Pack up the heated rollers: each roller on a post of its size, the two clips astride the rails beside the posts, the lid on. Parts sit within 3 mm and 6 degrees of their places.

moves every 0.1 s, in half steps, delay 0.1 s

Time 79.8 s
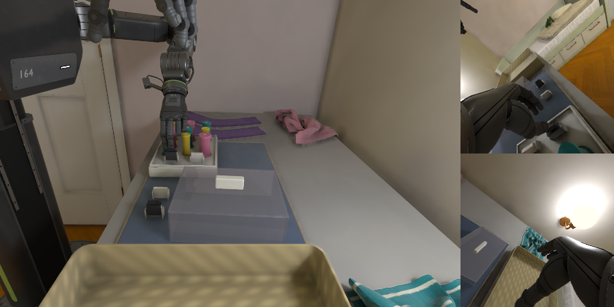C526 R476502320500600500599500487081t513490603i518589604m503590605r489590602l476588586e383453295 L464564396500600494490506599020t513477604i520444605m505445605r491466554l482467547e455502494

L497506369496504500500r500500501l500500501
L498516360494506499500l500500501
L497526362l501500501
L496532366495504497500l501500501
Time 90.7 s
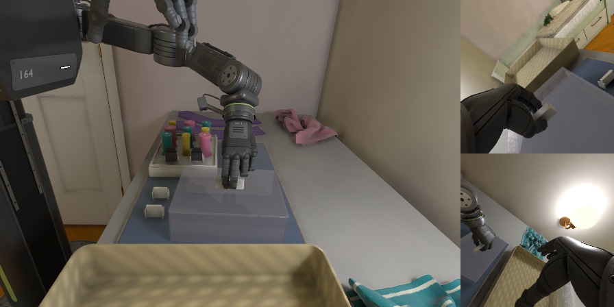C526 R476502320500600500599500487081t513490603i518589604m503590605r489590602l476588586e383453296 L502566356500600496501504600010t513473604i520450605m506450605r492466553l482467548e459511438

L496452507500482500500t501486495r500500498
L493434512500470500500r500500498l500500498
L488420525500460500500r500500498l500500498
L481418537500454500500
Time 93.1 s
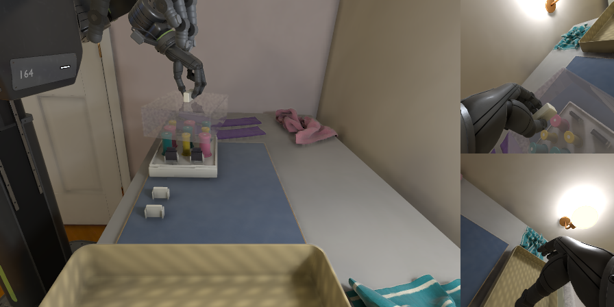C526 R476502320500600500599500487081t513490603i518589604m503590605r489590602l476588586e383453295 L475537412504600498401504516010t512472604i520450605m505449605r491464547l482465543e449463487

L484514535503476499500
L491512520503486499500
hold
hold
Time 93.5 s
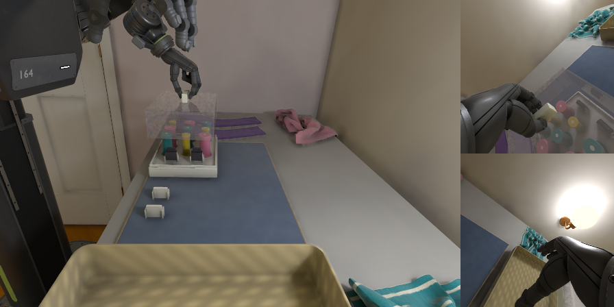C526 R476502320500600500599500487081t513490603i518589604m503590605r489590602l476588586e383453295 L471539420504600499400504497010t512472604i520450605m505449605r491464547l482465543e447460486

hold
hold
L497502501502498497500e502494485
L497508501504496493500e504490472
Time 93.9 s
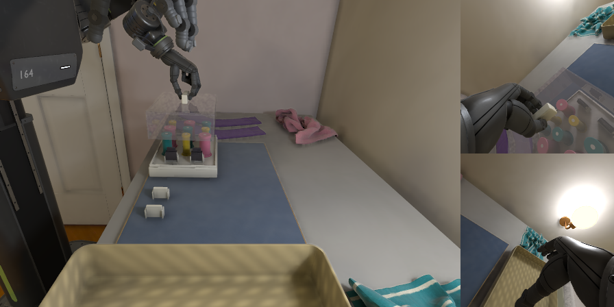C526 R476502320500600500599500487081t513490603i518589604m503590605r489590602l476588586e383453296 L471540421504600500400504495010t512472604i520450605m505449605r491464547l482465543e448461486

L497518501504496493500e506490466
L497526501e507496467
L499540502e514510471
L498552503e522524474
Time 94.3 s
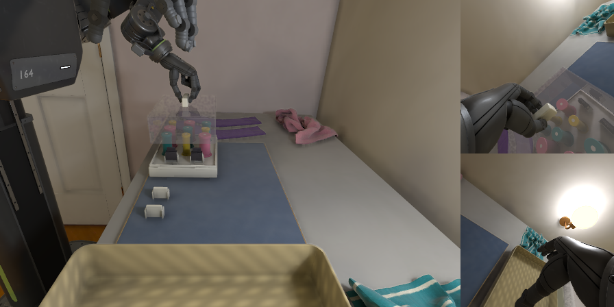C526 R476502320500600500599500487081t513490603i518589604m503590605r489590602l476588586e383453296 L471543420507600502400507494010t512472604i520450605m505449605r491464547l482465543e448459482

L498552503e525532477
L496546502e522532482
L496532502e516524488
L496522502e509516492
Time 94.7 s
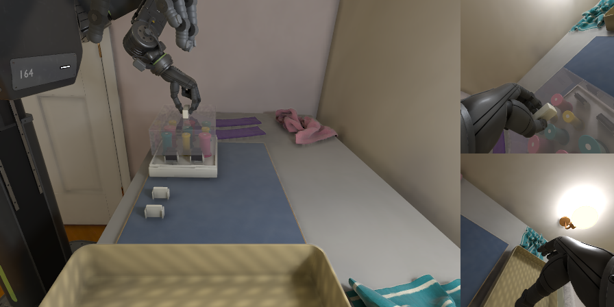C526 R477502320500600500599500487081t513490603i518589604m503590605r489590602l476588586e383453295 L471550421507600502400507493010t512472604i520450605m505449605r491464547l482465543e452463478

hold
hold
hold
hold
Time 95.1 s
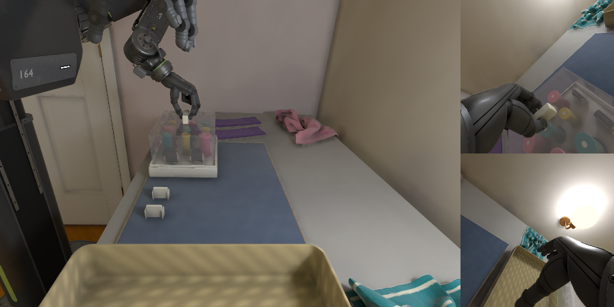C526 R476502320500600500599500487081t513490603i518589604m503590605r489590602l476588586e383453295 L471554421507600502400507493010t512472604i520450605m505449605r491464547l482465543e453465477

L499500502501500498500
L499502502503500495500
L499508502
L497512501
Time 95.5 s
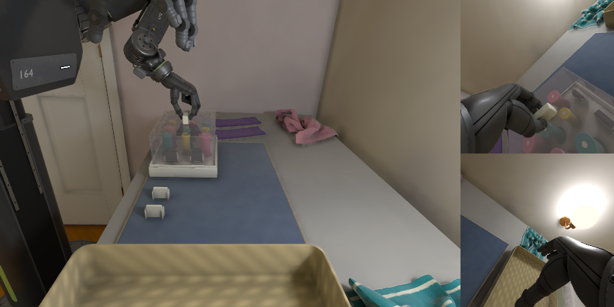C526 R476502320500600500599500487081t513490603i518589604m503590605r489590602l476588586e383453295 L471554421508600503401508493010t512472604i520450605m505449605r491464547l482465543e453465476

L496512500
L495508497
L491504492e502498480
L488500489e499490474
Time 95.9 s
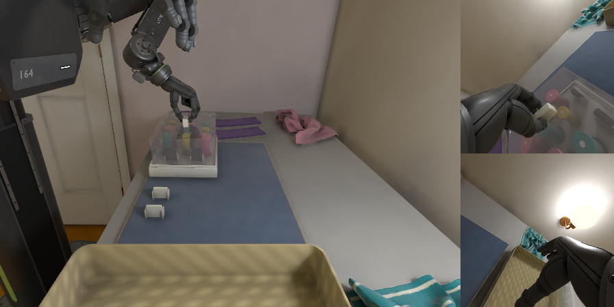C526 R476502320500600500599500487081t513490603i518589604m503590605r489590602l476588586e383453295 L471556421509600504401509494010t512472604i520450605m505449605r491464547l482465543e455467475

L489500491499500502500e498492476
L494500494
L498506499497500505500
L501508503494500506500
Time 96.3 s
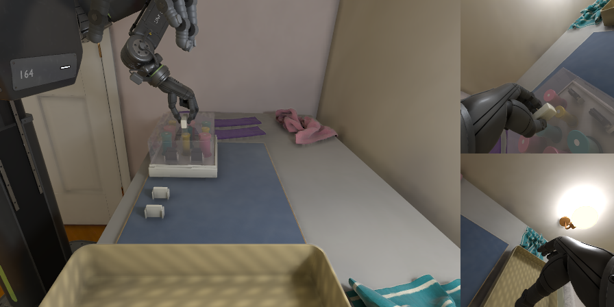C526 R477502320500600500599500487081t513490603i518589604m503590605r489590602l476588586e383453296 L470557419509600504401509493010t512472604i520450605m505449605r491464547l482465543e454466471

L503510506494500506500
L504508509494500506500
L503506506
hold
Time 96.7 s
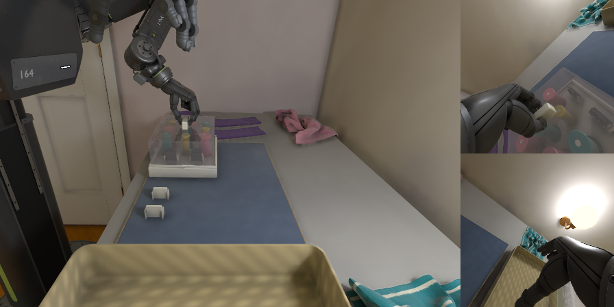C526 R477502320500600500599500487081t513490603i518589604m503590605r489590602l476588586e383453295 L471558420506600501400506493010t512472604i520449605m505449605r491464547l482465543e455467474

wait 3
L499502502t501493498i499504499m500504498
Lt500499500i500499500m500500501
Lt500501500m500499500
Lt500501500i500498500m500498500
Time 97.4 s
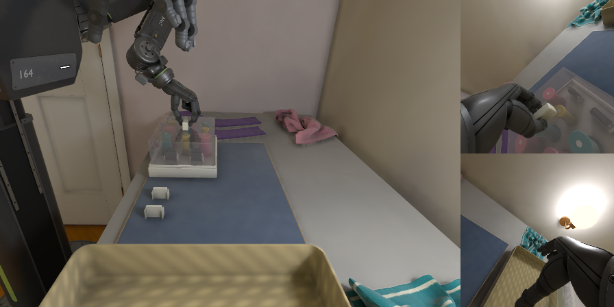C526 R476502320500600500599500487081t513490603i518589604m503590605r489590602l476588586e383453295 L471559420505600500400505493012t512474604i520449605m505449605r491464547l482465543e455467475

Lt500502500i500498500m500497500
Lt500502500i500497500m500497500
L498498503t500509500i500491500m500491500r500500502l500500501
L498492503t501514500i500486500m500487500r500501503l500502504
L499480502t501517500i500483500m500483500r500501506l500501503
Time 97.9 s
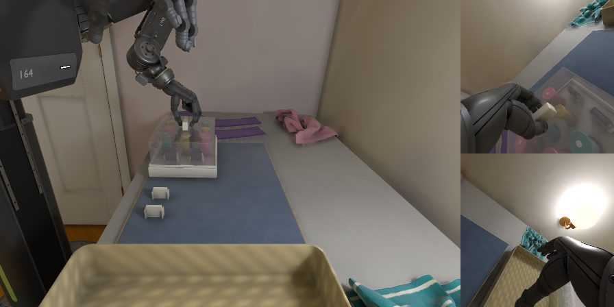C526 R476502320500600500599500487081t513490603i518589604m503590605r489590602l476588586e383453295 L471559420505600500400505493021t512478604i520444605m505444605r491464547l482465543e455467475

L498466499t500518500i500482500m500483500r500501505l501502503
L499442495t500518500i500483500m500482500r500500503l501501503
L499422486t500517499i500484499m500483500r500500502e468446507
L500406468
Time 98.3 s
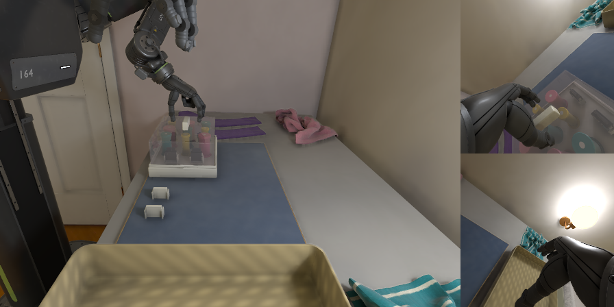C526 R476502320500600500599500487081t513490603i518589604m503590605r489590602l476588586e383453295 L471555420505600500400505493065t512500605i520422606m505422606r492466553l482467548e453465477

L500406452i500495499l500500501
L500422444r500501501l500500501
L500444447
L501466459
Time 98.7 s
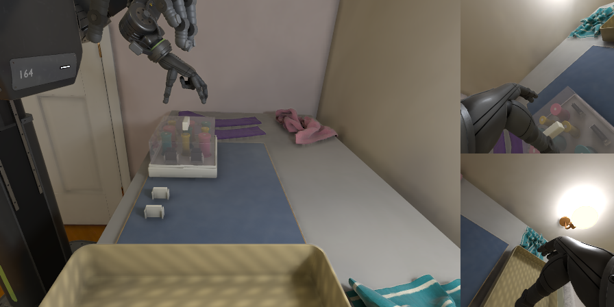C526 R476502320500600500599500487081t513490603i518589604m503590605r489590602l476588586e383453296 L472540413505600500400505493081t513510603i520411604m505411606r492466555l482468549e448456475

L502480473
hold
hold
L497498501
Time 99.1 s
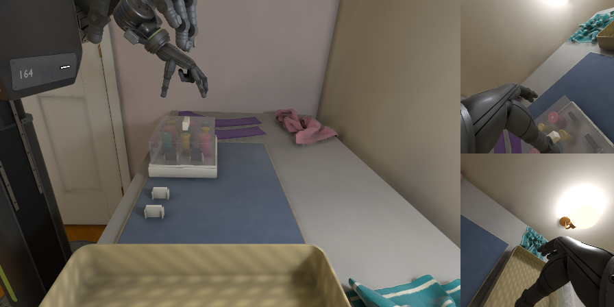C526 R476502320500600500599500487081t513490603i518589604m503590605r489590602l476588586e383453296 L472536408504600501400504493081t513510603i520411604m505411605r492467555l482467550e447454471

hold
hold
hold
hold
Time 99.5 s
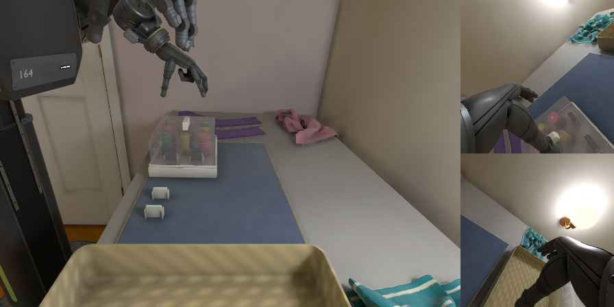C526 R476502320500600500599500487081t513490603i518589604m503590605r489590602l476588586e383453295 L472536407504600500400504493081t513510603i520411604m505411605r492467555l482467550e447454471

hold
hold
hold
hold
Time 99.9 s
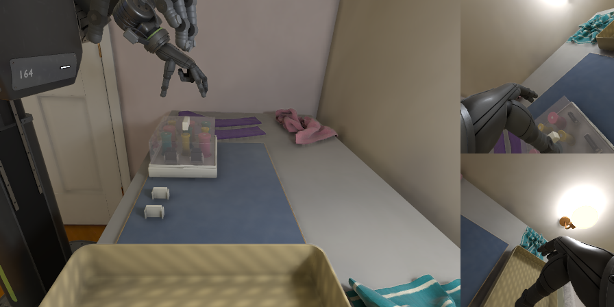C526 R476502320500600500599500487081t513490603i518589604m503590605r489590602l476588586e383453295 L472536407504600500400504493081t513510603i520411604m505411606r492467555l482467550e447454471

done
